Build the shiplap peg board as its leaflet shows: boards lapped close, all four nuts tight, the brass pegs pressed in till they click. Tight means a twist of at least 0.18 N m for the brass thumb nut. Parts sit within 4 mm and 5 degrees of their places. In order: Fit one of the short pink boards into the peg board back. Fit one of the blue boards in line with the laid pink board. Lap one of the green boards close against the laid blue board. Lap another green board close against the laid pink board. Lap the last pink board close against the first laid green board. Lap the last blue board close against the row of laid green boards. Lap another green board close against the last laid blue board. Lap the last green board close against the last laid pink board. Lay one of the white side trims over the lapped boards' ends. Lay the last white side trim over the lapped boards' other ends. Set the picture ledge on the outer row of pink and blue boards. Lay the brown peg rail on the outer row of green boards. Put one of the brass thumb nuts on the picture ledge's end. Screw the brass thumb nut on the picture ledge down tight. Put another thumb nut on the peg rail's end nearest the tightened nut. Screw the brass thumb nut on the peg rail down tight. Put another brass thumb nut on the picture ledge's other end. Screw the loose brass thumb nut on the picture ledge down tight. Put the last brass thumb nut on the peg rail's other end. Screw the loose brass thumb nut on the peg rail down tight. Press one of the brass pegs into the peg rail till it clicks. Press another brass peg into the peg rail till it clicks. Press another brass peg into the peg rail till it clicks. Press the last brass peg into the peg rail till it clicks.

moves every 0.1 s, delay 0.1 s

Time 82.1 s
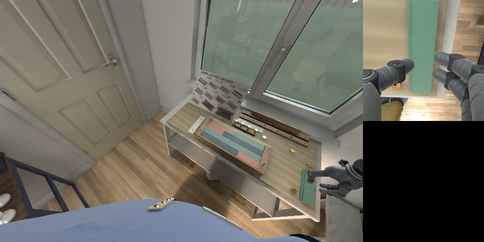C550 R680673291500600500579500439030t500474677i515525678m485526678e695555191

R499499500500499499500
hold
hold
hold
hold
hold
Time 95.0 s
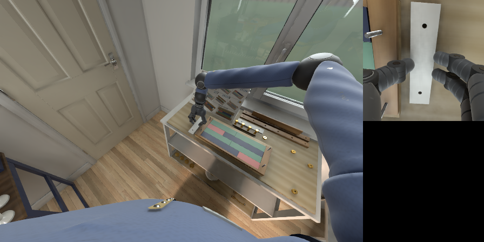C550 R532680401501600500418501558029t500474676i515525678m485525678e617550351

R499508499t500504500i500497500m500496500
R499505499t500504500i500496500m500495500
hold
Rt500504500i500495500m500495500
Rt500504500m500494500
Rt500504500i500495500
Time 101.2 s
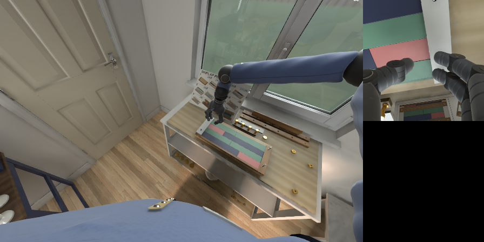C550 R563666396500600501441499581030t500473676i515526678m485526678e643537336

R561499504499532500500e532507473
R562499504499532500500e530508473
R562498504500531499500e527507474
R562498504500531499500e526506474
R562499504500532499500e522507476
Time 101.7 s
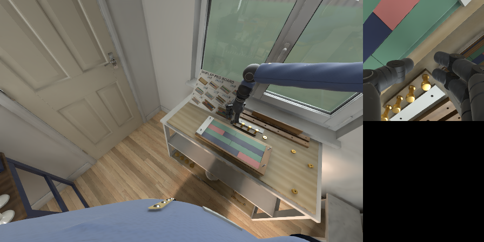C550 R596666399500600500495500600030t500473676i515526678m485526678e660540321

R563498504500532499500e521506476
R561500503500531499500e518510479
R554503504500527499500e514509484
R544512502500523499500e510513489
R527518502501514499500e504516495
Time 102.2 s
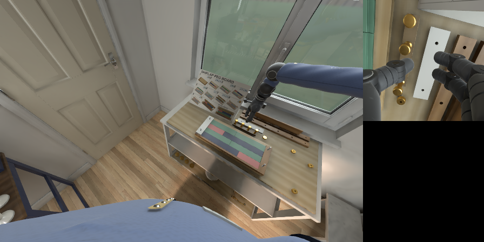C550 R628667401500600499549500587030t500473676i515526678m485526678e670544309

R511519501501506499500e501512501
R501513499e499508503
hold
hold
hold
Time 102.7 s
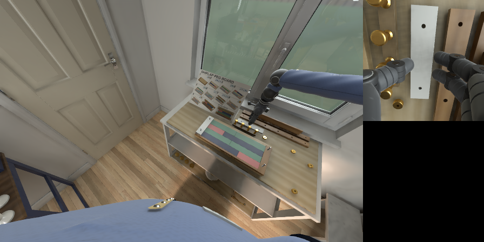C550 R636675402501600500560500580030t500473676i515526678m485526678e671548308

R499505500
R499511500
R499514499
R499513499
R499510499
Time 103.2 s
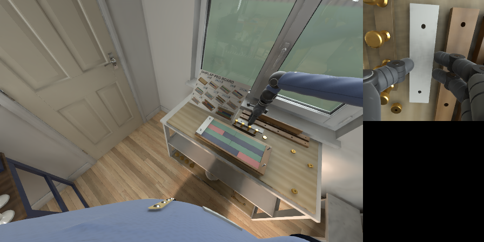C550 R636679402501600500560500580030t500473676i515526678m485526678e671550309

R498507499500500500500t500504500i500496500m500496500
R498504499t500505500i500495500m500495500
R499503499m500495500
Rt500504500i500495500m500495500
Rt500505500i500495500m500494500
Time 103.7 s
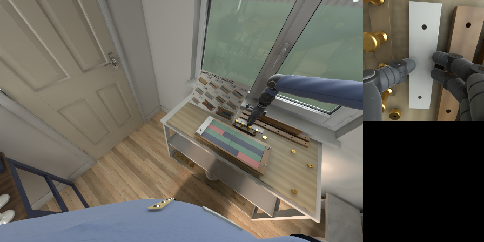C550 R636682402501600500560500580024t500476676i515523678m485523678e670552310

Ri500494500
Rt500500499i500494500m500493500
R499503499t500500499i500493499m500493499
R499502498i500493499m500492499
R498501498t500501500i500493499m500492499
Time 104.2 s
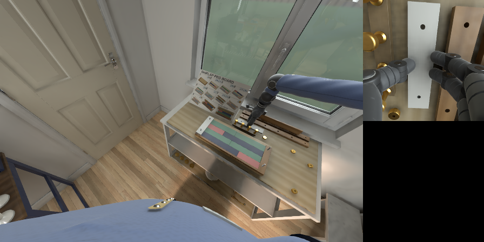C550 R636682403501600500560499580022t500475677i515520679m485520679e670552310

R498500497t500501500i500498499
R498498498t500504499i500497499m500497499
R498495498t500508497i500495497m500494497
Rt500512496i500492497m500492496
hold
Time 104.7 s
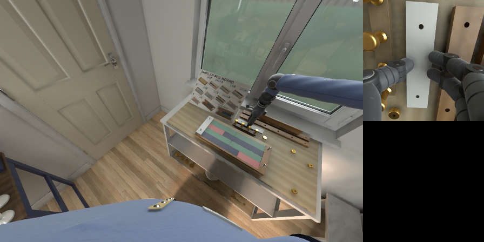C550 R636681402501600500560500580021t500473677i515517679m485517679e670552309

hold
hold
R499486499
R499473497500498500500
R498459488500493500500e508477489
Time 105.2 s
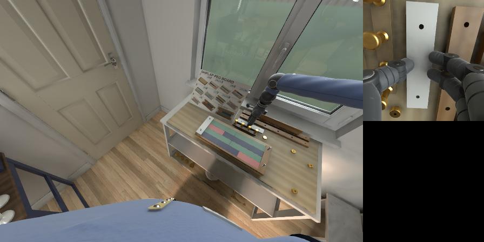C550 R636679402501600500560500580021t500474677i515517678m485517679e671551308

R497455477500486500500e511473483
R497464464500478500500e517477473
R497479453499472500500
R496491448499468500500
R496497448499468500500
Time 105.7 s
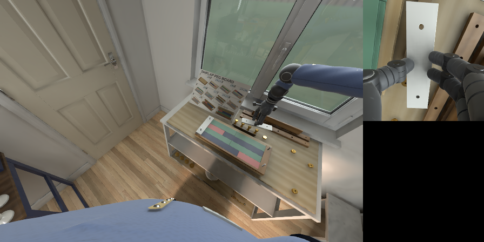C550 R635661388501600501534499594021t500474677i515517678m485517679e679539296

R495499448499468500500e518498465
R495500448499468500500e516497466
R495499448499467500500e515499465
R496499448499467500500e515502463
R496499448499468500500e514503462
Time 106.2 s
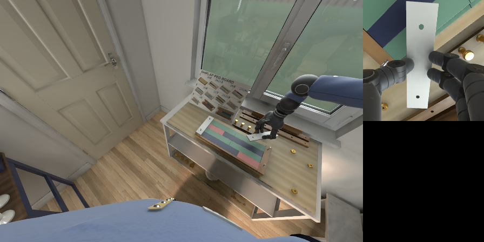C550 R633661361501600501476499597021t500474677i515517678m485517679e688537277

R495499448499469500500e513502462
R495499450498470500500
R496499455498472500500
R497504467499479500500
R498507479499488500500
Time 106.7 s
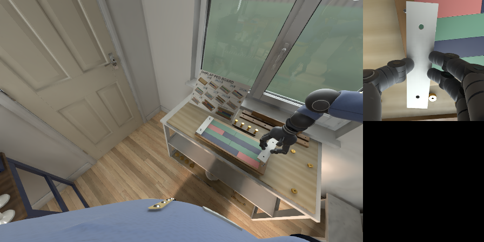C550 R631661336500600500428500569021t500474677i515517678m485517679e695539258

R498506490499495500500
hold
hold
R499498500500500500500
hold
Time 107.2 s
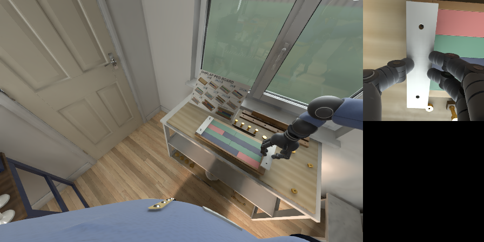C550 R631664330500600500420500560021t500474677i515517678m485517679e696541255

hold
R498499500
R498500500
R498501500
R498502499
R499503499
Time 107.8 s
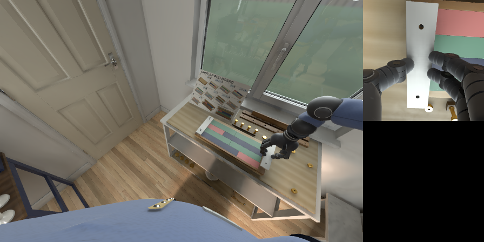C550 R630665331500600500420500560021t500474677i515517678m485517679e696541255

R499504499
R499507500
R499510500
R499511499e500503501
R499510499e500501501
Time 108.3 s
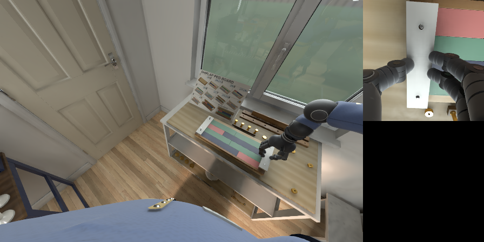C550 R630669331500600499420500560021t500474677i515517678m485517679e696543256

R499509500
R499509499
R499506499
hold
hold
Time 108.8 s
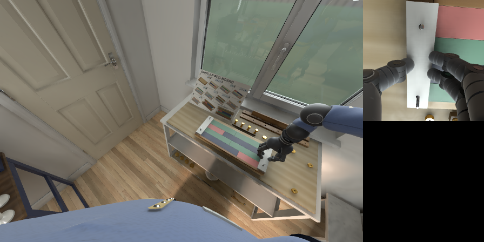C550 R631674331500600500420500560021t500474677i515518678m485517679e695543258

R499499500t500510496i500493497m500493497
R499498500t500506498i500499498m500499498
Rt500501499i500506499m500506499
R499496500t500499500i500508500m500508500
R498492500t500498500i500508500m500508500
R498488499t500499500i500501500m500501500
R500482501500498500500t500503499i500496499m500496499
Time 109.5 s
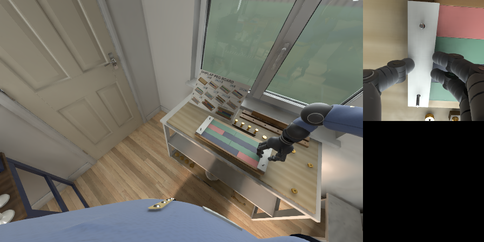C550 R630672331500600500420500560028t500474676i515524678m485524678e695543257

R504478505500496500500t500503500i500497500m500497500
R513482518500488500500t500503500i500499500m500499500
R523489532499480500500t500506498i500497499m500497499e497493511
R530495543499474500500t500501500i500500501m500499500e495492519
R534497548500470500500t500503499i500497499m500497499e494493522
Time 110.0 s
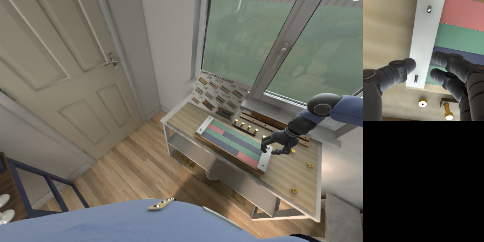C550 R636665338499600499411500546023t500477676i515522677m485522678e695540258

R536498549501469499500t500499501i500501501m500501501e493494524
R535498548501469499500t500498501e491494528
R534499548501469499500e489496531
R535498549501469499500e487494533
R536498549501469499500
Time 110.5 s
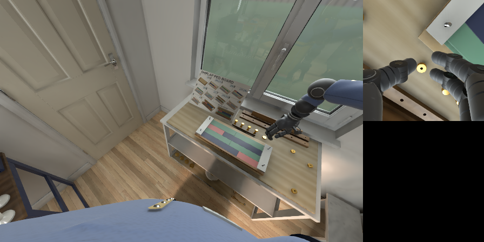C550 R654665364499600498400499492022t500477676i515522678m485522678e690536272

R536498550502469499500
R535498549502469498500
R534498548502469498500
R531498544501472498500e480507538
R528500538501476499500e481512535
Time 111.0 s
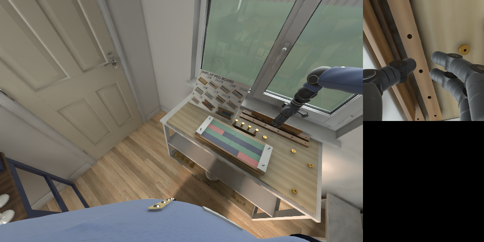C550 R673664390499600499420499440023t500477676i515522678m485522678e681533291

R519504526501483499500e485510526
R511507515501489499500
R504505506
hold
hold
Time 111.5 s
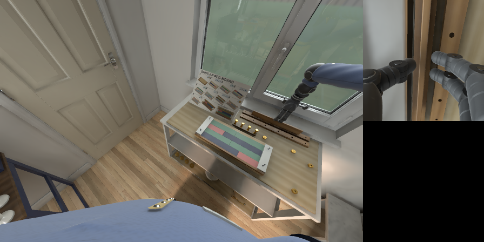C550 R683667402499600499440499420023t500477676i515522678m485522678e674537302

R499498499501500499500
hold
hold
R498503499
R498508499500501500500
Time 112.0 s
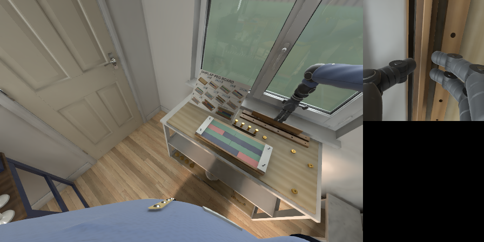C550 R683667403500600500440500420023t500477676i515522678m485522678e675537302

R498511499
R499512499
R499510499
R499507499t500504500i500496500m500496500
R498504499t500505500i500495500m500495500
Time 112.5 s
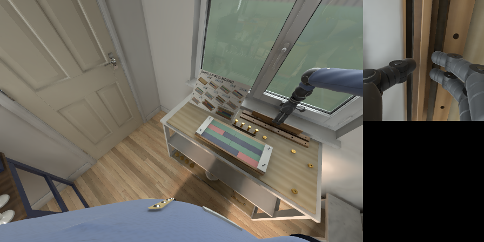C550 R683673402500600499440500420023t500477676i515522678m485522678e674540303

Ri500495500m500495500
R499499499t500505500i500495500m500495500
Rt500505500i500495500m500495500
Ri500495500m500495500
Rt500501500i500499500m500499500
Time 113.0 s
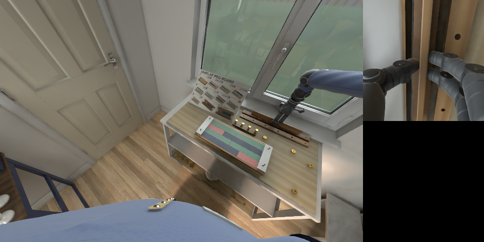C550 R683675403500600500440500420010t500483677i515515678m485515678e674541303

Rt500508496i500494497m500494497
Rt500516492i500488494m500488494
R499496499t500522489i500483492m500483492
R498491499i500484493
R498481498
R497470496
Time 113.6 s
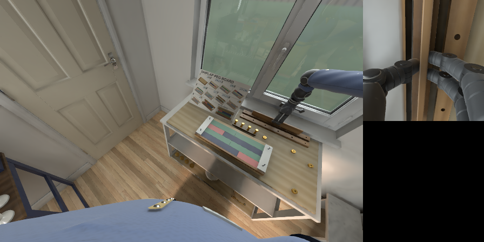C550 R683674402500600500440500420006t500485676i515514677m485514678e674541303

R490457489
R481452479e510477480
R470462465e515480470
R461478454e517489466
R457491449e517498466
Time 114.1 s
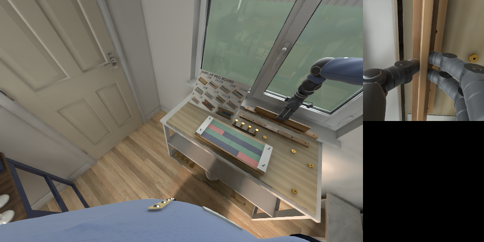C550 R676656394501600500440501420006t500485676i515514678m485514678e680530291

R456496449e515501468
R453499450e512503473
R449499453e509504479
R445498458e506503486
R441498463e502503496
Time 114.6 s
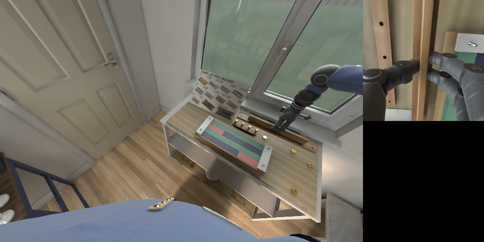C550 R652654368501600501440501420006t500485676i515514678m485514678e688529274

R438499470e497502508
R436499476e494501516
R434499482e489500526
R432498487e484498535
R431498492e479497542
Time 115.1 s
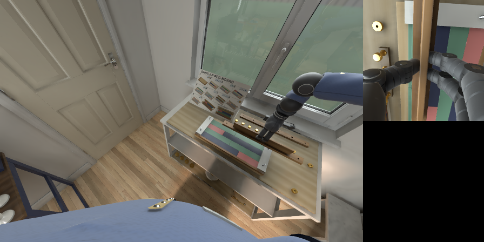C550 R621654354501600501440501420006t500485676i515514678m485514678e686529279

R431498495e475499546
R433498495e474500545
R440499495e473501542
R456503496e479504531
R473506498e487507519
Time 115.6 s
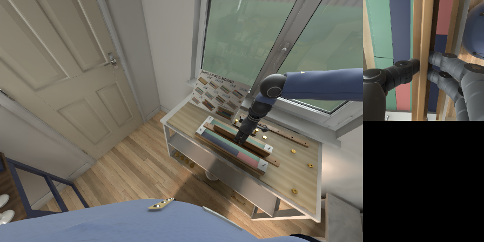C550 R588654350501600500440501420006t500485676i515514678m485514678e673527303

R488505499e497507506
Re501504499
R499498499
hold
hold
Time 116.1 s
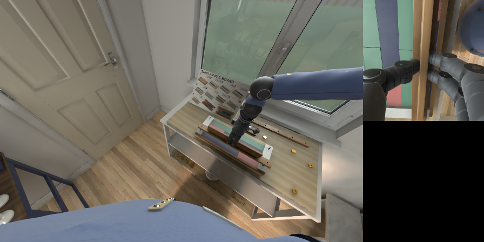C550 R581656350501600500440500420006t500485676i515514678m485514678e669528308

hold
R498500500498499502500
R498501501497499503500
R498501500497500502500
R498501499
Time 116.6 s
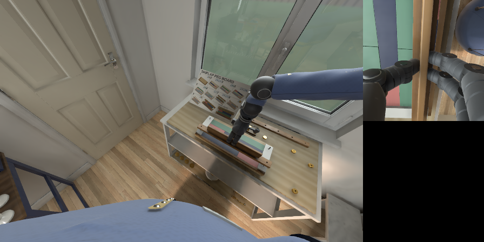C550 R580657350498600498440497420006t500485676i515514678m485514678e670529308

R498501499
hold
R499499499
R499500499501501500500
hold
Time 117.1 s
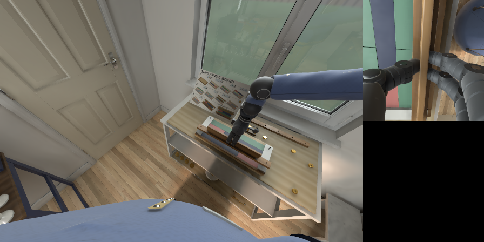C550 R580658350498600496440495420006t500485676i515514678m485514678e670530308

R499501500500500499500
R499502500
hold
hold
R500499499
R500496499
